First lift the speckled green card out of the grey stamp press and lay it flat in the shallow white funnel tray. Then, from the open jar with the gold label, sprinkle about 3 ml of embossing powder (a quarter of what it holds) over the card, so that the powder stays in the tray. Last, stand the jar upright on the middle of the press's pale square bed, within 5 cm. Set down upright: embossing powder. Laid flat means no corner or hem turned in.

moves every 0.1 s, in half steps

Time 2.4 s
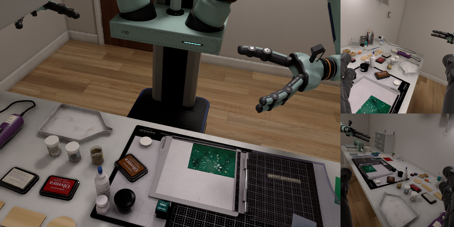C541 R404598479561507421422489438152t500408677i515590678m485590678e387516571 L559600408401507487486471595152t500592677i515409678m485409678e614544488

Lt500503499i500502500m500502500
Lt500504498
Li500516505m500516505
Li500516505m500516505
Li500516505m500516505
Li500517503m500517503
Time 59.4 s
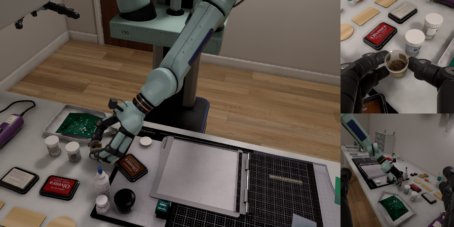C541 R404598479561507421422489438152t500408677i515590678m485590678e387516571 L454659393432564465455500589027t500527676i515479678m485476678e547556467

L500448500
L500458500500500500500
L500470502
L500484500
hold
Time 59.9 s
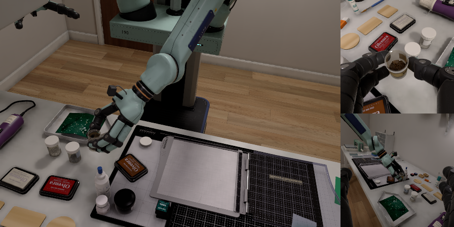C541 R404598479561507421422489438152t500408677i515590678m485590678e387516571 L454648393432564465455500589027t500527676i515479678m485476678e545548471

L500500500
hold
hold
L497498504496502497500
L493498507493506494500
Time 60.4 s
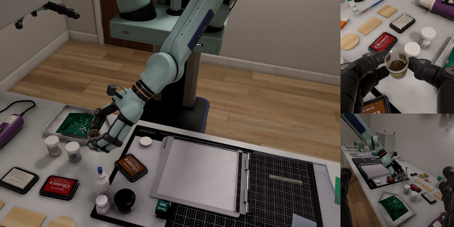C541 R404598479561507421422489438152t500408677i515590678m485590678e387516571 L454649393432564465455501589027t500527676i515479678m485476678e545548471

L487498512489510492500
L482498517486512487500
L477498522481516484500
L475496523477518481500
L474496525478520479500
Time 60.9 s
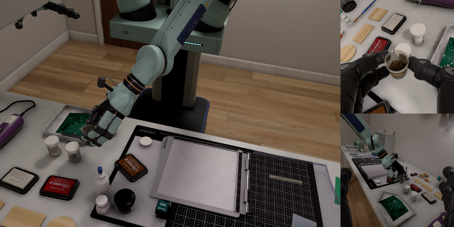C541 R404598479561507421422489438152t500408677i515590678m485590678e387516571 L449648398435567464468519593027t500527676i515479678m485476678e542546473

L473496525478520479500
L472498527478520477500
L474498525476520477500
L474496525476520479500
L474498525476520479500
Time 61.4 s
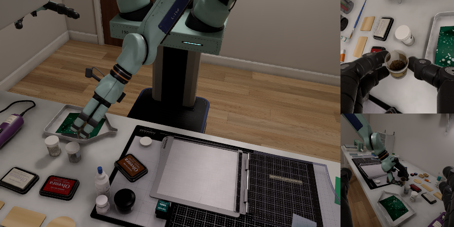C541 R404598479561507421422489438152t500408677i515590678m485590678e387516571 L442647404442571460491542590027t500527676i515479678m485476678e533541478

L474498525478520479500
L474498525478520479500
L474496525476520479500
L474498525476520479500
L474498525476520477500
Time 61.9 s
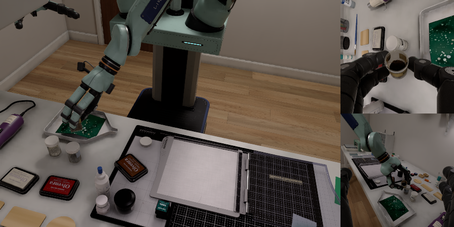C541 R404598479561507421422489438152t500408677i515590678m485590678e387516571 L435647411448573455519561577027t500527676i515479678m485476678e524538484

L474498525478520477500
L473496525478520479500
L474498525476520479500
L474498527476520479500
L474498527476520479500e456494538
